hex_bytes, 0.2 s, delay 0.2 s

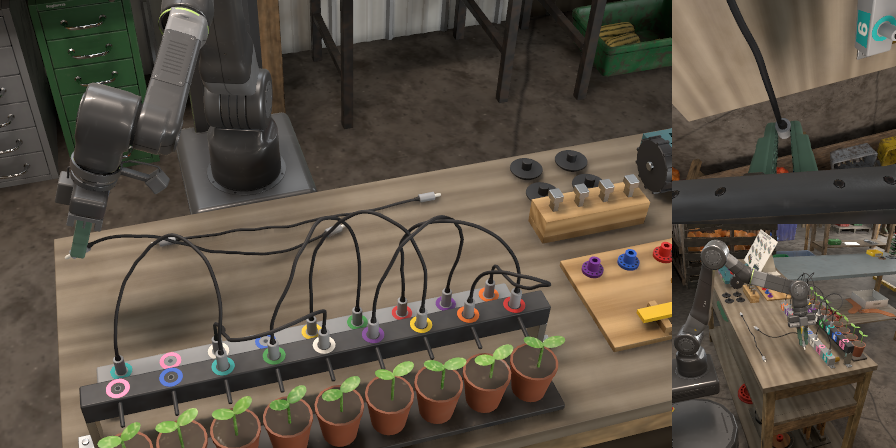R -387 902 934, -33 94 -13, 11 -10 -99, 12. Base. Camera 1056, -1 68 73, 100 1 0

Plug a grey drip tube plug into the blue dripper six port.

889A8A7C8813A2A8D3FFF800800800
